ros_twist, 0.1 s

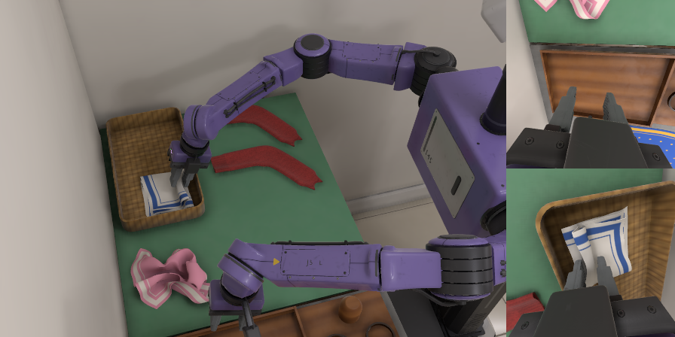R 700 -217 830, 34 3 -94, 94 7 34, 22. L 645 226 932, 17 2 -98, -98 10 -17, 44. Base. Camera 688 678 1976, -12 -61 -78, -98 19 1

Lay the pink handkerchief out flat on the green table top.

right_twist: {linear: {x: -0.052, y: 0.088, z: 0.117}, angular: {x: 0.26, y: -0.04, z: -0.64}}
right_gripper: {position: 0.022}
left_twist: {linear: {x: 0.000, y: 0.000, z: 0.000}, angular: {x: 0.00, y: 0.00, z: 0.00}}
left_gripper: {position: 0.044}
cmd_vel: {linear: {x: 0.000, y: 0.000}, angular: {z: 0.00}}
